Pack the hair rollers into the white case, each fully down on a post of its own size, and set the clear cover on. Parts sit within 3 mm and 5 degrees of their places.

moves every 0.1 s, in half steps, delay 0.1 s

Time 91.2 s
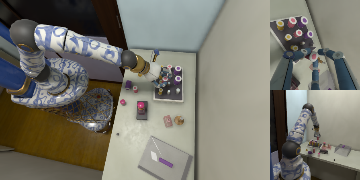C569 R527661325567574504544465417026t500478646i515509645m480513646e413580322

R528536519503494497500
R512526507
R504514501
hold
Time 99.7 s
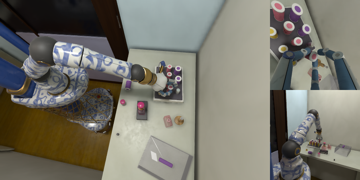C569 R531672315568573503540466415025t500477646i514508645m480512647e417586316

R500524500
R501532502499500504500
R501536502500500508500t500503499m504496498
R501536502499500511500t500501500m501499500
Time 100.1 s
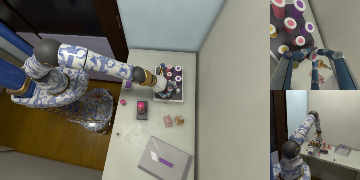C569 R531680316565576503541468415026t500477647i514508645m480512647e420589316

R500530500499500511500t500499500m499500500
R500522500t500499500i501501500m499500500
R502512499501500504500t500498500i502501500m498501500
R500504500t500498499i503502500m498501499
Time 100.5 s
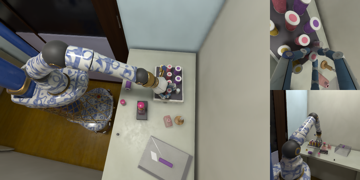C569 R531684316561579503543470415029t500475647i515509645m478513647e423592317

Rt500497499i504502500m497502499
Rt500498500i505503501m498501500
Ri506503501
R500498500i505503501
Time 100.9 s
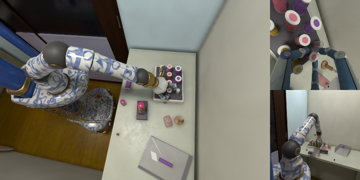C569 R531684316561579503543470415036t500473646i520511645m476514647e423592317

R500490500i503502501
R498478501t500497500i504503501m498501500
R494462502502502501500t500492500i508505501m494503500
R488454501505506503500m494503500
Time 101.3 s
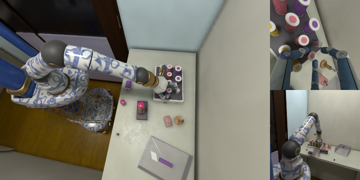C569 R530678316561579503542471414048t500467647i527516647m473516647e421590317

R474458503515516508500
R458470508523526514500i502501500
R444484509528536519500
R436494510531542520500
